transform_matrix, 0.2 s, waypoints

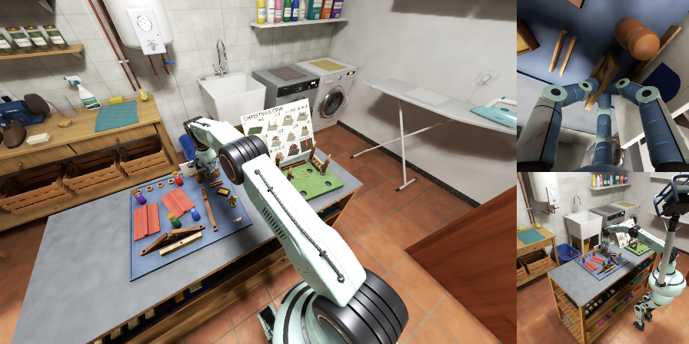R 684 87 64, 6 -5 -100, 100 -4 6, 6, tips 0 -14 147, 9 6 145, -5 5 146. Base. Camera 41 171 684, 60 -33 -73, -48 -87 0
matrix: 0.038 0.998 0.056 0.684 0.998 -0.036 -0.045 0.087 -0.043 0.058 -0.997 0.064; gripper: 0.006; thumb: 0.000 -0.014 0.147; index: 0.009 0.006 0.145; middle: -0.005 0.005 0.146
base: 0.000 0.000 0.000

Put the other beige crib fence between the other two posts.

matrix: 0.039 0.998 0.057 0.684 0.998 -0.036 -0.045 0.087 -0.043 0.058 -0.997 0.070; gripper: 0.000; thumb: 0.000 -0.006 0.143; index: 0.004 0.002 0.142; middle: 0.002 -0.001 0.141
